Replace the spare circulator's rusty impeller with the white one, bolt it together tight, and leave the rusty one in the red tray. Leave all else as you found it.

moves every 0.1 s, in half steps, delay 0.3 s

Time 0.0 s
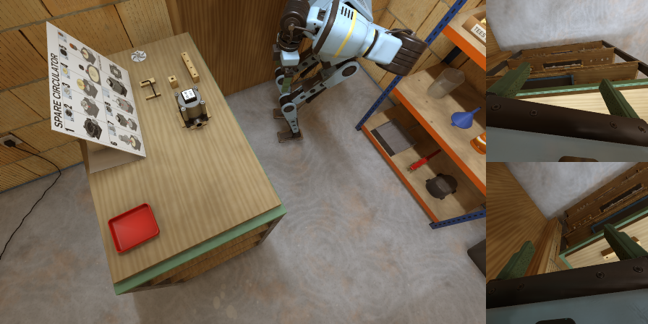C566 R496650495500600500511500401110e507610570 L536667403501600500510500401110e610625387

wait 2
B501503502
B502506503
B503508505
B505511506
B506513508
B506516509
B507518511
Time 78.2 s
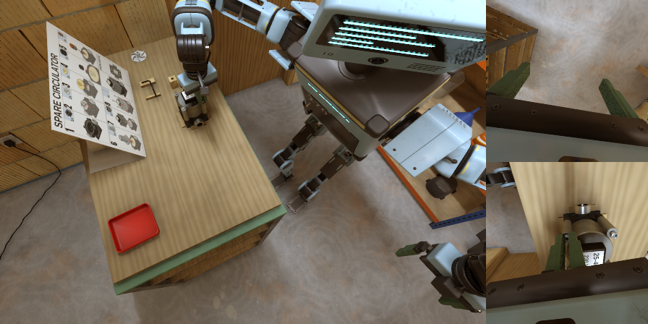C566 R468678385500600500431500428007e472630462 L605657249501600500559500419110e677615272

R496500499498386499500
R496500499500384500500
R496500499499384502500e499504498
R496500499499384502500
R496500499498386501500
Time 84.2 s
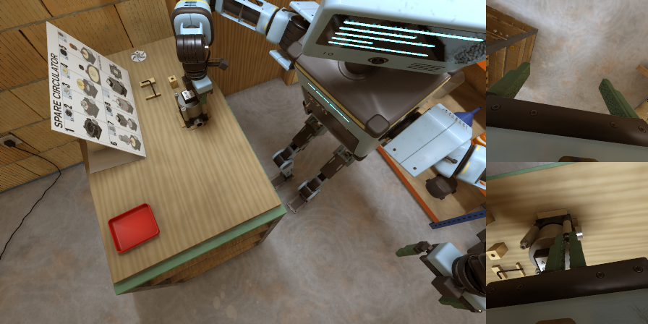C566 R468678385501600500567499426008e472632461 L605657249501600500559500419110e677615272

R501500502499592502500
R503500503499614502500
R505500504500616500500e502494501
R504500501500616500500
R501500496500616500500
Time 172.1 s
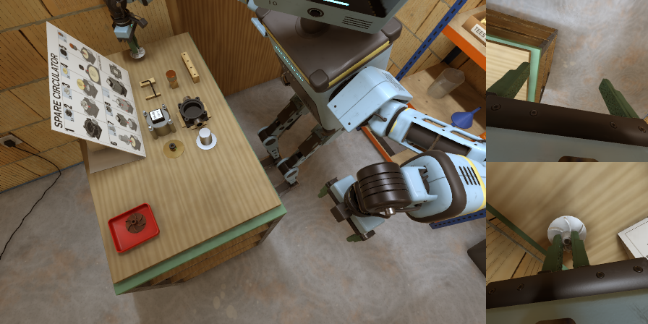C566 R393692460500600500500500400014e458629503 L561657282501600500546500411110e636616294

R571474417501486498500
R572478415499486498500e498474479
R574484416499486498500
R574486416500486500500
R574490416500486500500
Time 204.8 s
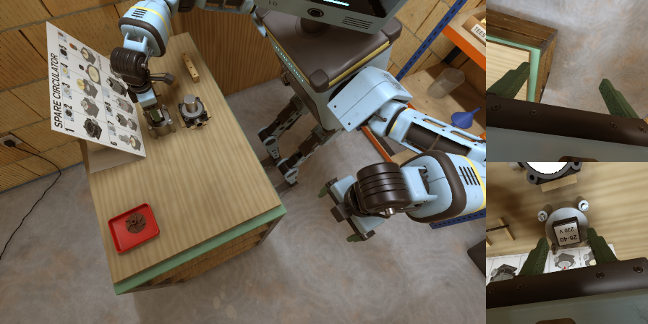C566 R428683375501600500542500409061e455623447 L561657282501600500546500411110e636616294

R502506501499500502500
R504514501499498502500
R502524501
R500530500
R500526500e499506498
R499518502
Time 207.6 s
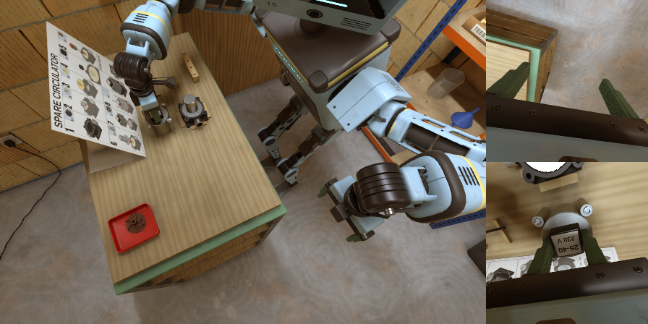C566 R428683375500600500543500410043e455622448 L561657282501600500546500411110e636616294

R548406521499498502500e516444530
R564422530e513450546
R578450538500498500500e510462555
R586476541e508470557
R578502538e504484549
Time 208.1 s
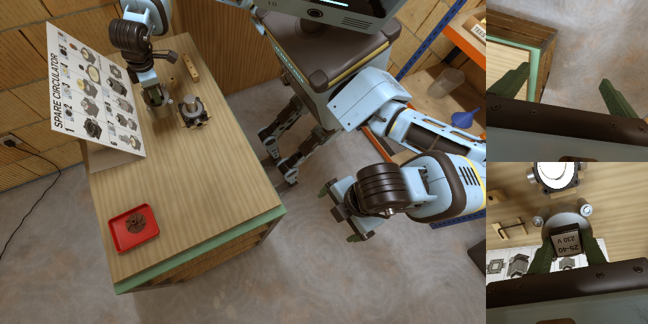C566 R438660379499600500544501410043e458610454 L561657282501600500546500411110e636616294

R564512530e503490539
R542520519501498498500e499500523
R522516509e498502512
R510508503e499502504
Re499500502
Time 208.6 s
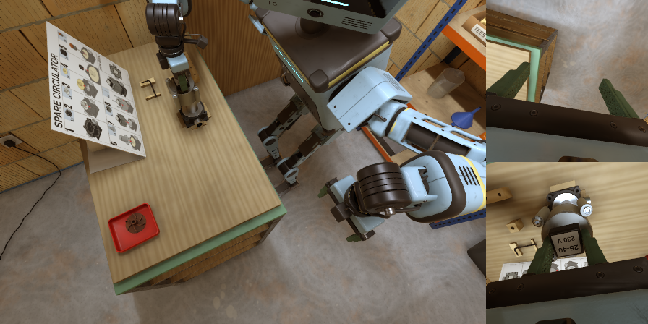C566 R456661388499600500545500411043e459606466 L561657282501600500546500411110e636616294

hold
hold
hold
hold
hold
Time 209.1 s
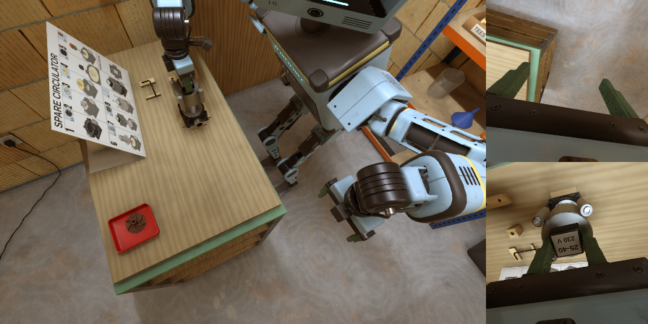C566 R457663388500600500545500411043e459606466 L561657282501600500546500411110e636616294

R500494500
R500496500
R500502500
R502504501
R502506501
R502504501
R500504500
R500504500
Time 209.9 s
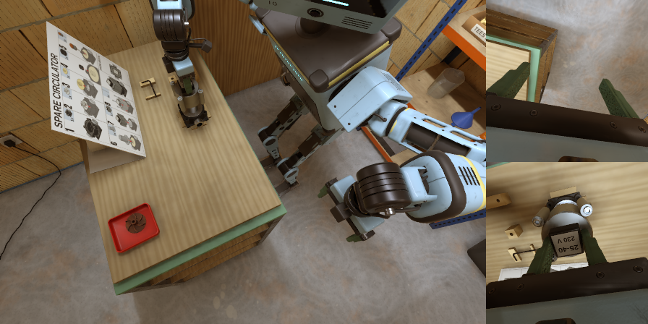C566 R457665388500600500545500411043e458607466 L561657282501600500546500411110e636616294

R502506501
R502506501
R500504500
R500504500
R502506501
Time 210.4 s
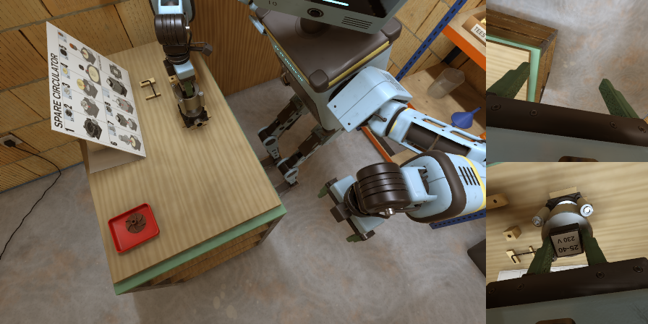C566 R457668388500600500546500411043e457609466 L561657282501600500546500411110e636616294

R502506501
R500504500
R500504500e502498501
R502504501e502498501
R502504501
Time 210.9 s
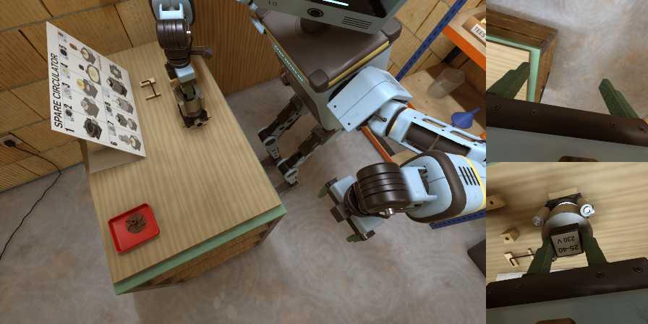C566 R457671388500600500545500411043e457610466 L561657282501600500546500411110e636616294

R500504500
R500506500
R502506501
R502504501
R502504501
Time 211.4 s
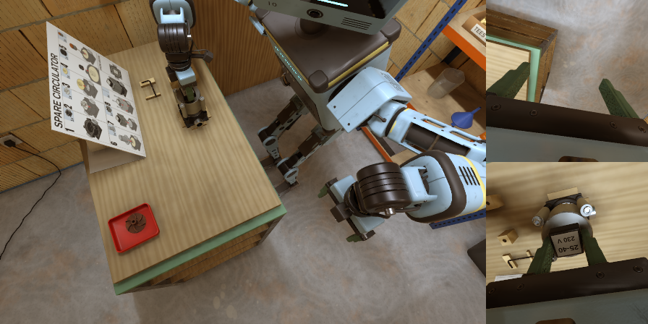C566 R457674388500600500545500411043e456611466 L561657282501600500546500411110e636616294

R500504500
R500506500
R502506501
R502502501
hold
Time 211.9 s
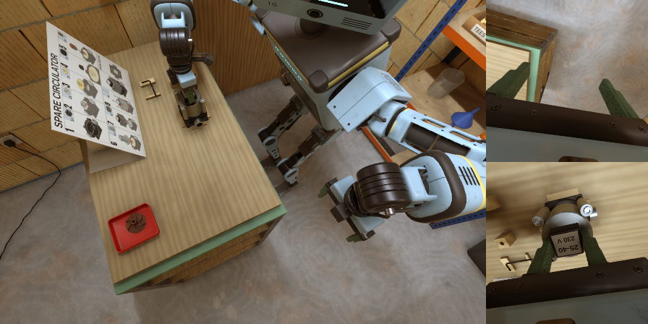C566 R457677388500600500545500411043e456612466 L561657282501600500546500411110e636616294

hold
R500494500
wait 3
R500500500500500500516
hold
hold
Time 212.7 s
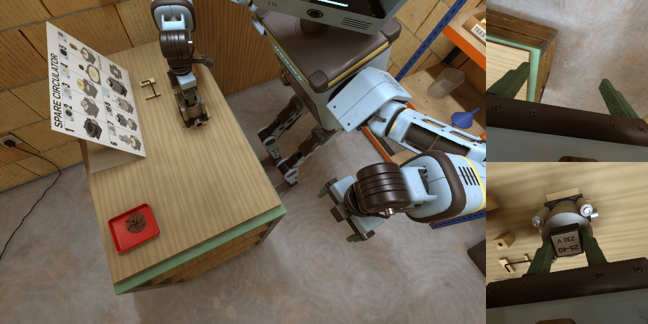C566 R457678388500600500545500411043e456613466 L561657282501600500546500411110e636616294

hold
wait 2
R502496501
R502490501
R500480500
R501472502500494500500
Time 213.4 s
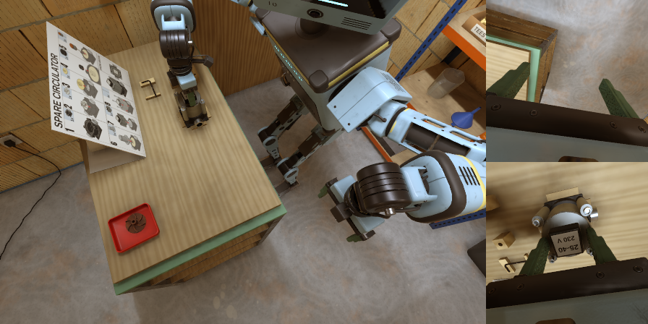C566 R457678388500600500545500411059e456613466 L561657282501600500546500411110e636616294

R504472514500464500500
R508480528500430500460e498504529
R513490539500414500460e497508537
R514494544500412500460e497512545
R513502541501412498473e495520538
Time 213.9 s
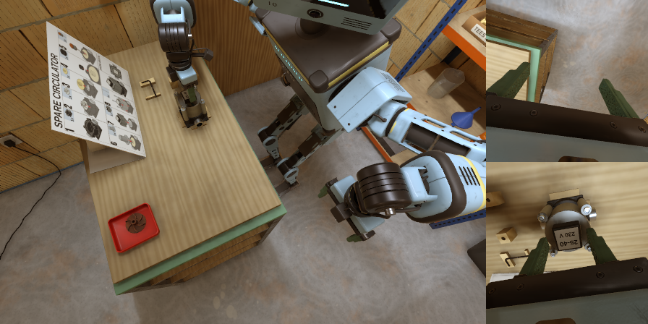C566 R458672390500600500561500421059e456612469 L561657282501600500546500411110e636616294

R511506533501418498500e495520530
R507510519500450500500
R503508505500482500500
R500506500
hold
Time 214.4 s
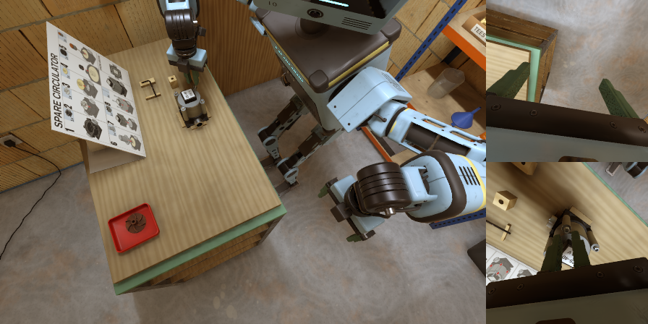C566 R461672400500600500599500486016e455616478 L561657282501600500546500411110e636616294

hold
hold
R499506498
R499514496
R499518498
R499518498
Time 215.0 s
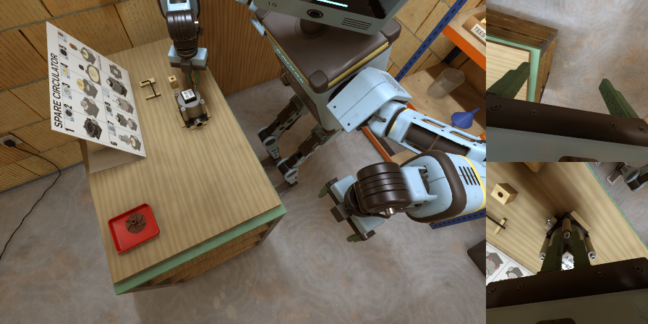C566 R461673401500600500599500489016e454617478 L561657282501600500546500411110e636616294

R500514500
R500508500499508502484
R500502500499546502500
R500500500500590500500e507482498
R500500500500610500500
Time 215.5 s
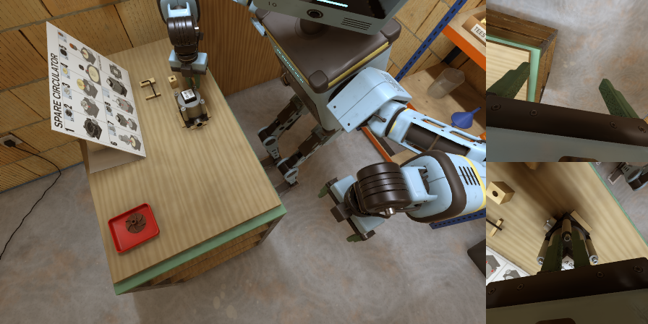C566 R461677400500600500599500488016e454619477 L561657282501600500546500411110e636616294

R500500500500614500500e509476497
R500500500500614500500
R500500500500616500500e510476495
R500500500500616500500
R500500500500606500500e512476495
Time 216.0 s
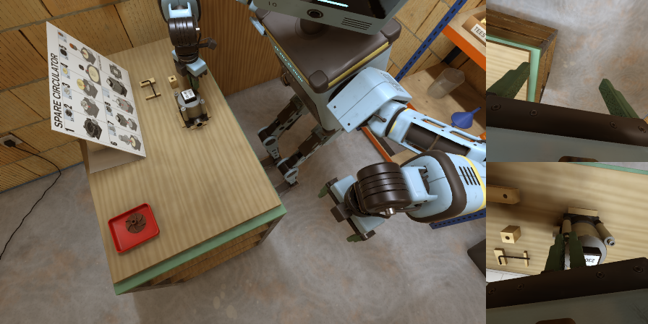C566 R461677400500600500556500417008e456613477 L561657282501600500546500411110e636616294

R500500500500566500500
R501500498500526500500
hold
hold
R500500500500544500500
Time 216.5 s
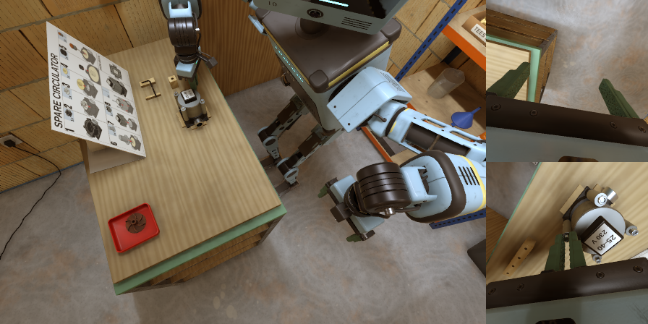C566 R461678400500600500476500403008e458609477 L561657282501600500546500411110e636616294

R500500500500590500500e509482497
R500500500500608500500
R500500500500610500500e516472494
R502500501500610500500
R502500501500610500500e517472493
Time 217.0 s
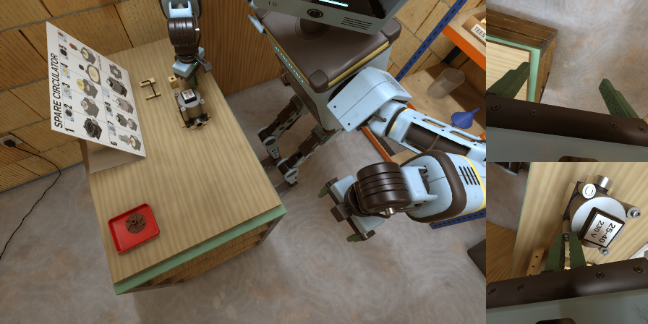C566 R461678400500600500430500429008e459606476 L561657282501600500546500411110e636616294

R502500501500608500500e511482493
R502500501502606501500
R502500501501606498500e498504499
R502500501500606500500
R502500501500606500500e498504501
